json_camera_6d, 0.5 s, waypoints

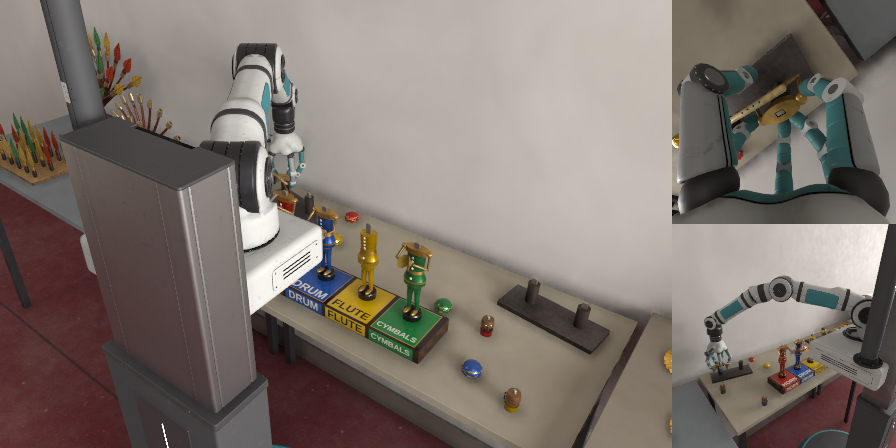R -146 -142 1772, 0 84 54, 78 -34 53, 43, tips 0 -59 147, 39 -12 149, 8 12 146, -9 12 146, -40 -12 149. Base. Camera 905, 0 -85 -53
{"arm": {"position": [-0.146, -0.142, 1.772], "rotation": [-0.629, -0.415, 0.658, 0.778, -0.338, 0.530], "gripper": 0.043, "thumb": [0.000, -0.059, 0.147], "index": [0.039, -0.012, 0.149], "middle": [0.008, 0.012, 0.146], "ring": [-0.009, 0.012, 0.146], "little": [-0.040, -0.012, 0.149]}, "base": [0.000, 0.000, 0.000]}

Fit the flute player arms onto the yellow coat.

{"arm": {"position": [-0.145, -0.170, 1.750], "rotation": [-0.629, -0.415, 0.658, 0.778, -0.338, 0.530], "gripper": 0.041, "thumb": [0.000, -0.059, 0.147], "index": [0.030, -0.010, 0.147], "middle": [0.008, 0.011, 0.146], "ring": [-0.008, 0.011, 0.145], "little": [-0.030, -0.010, 0.147]}, "base": [0.000, 0.000, 0.000]}
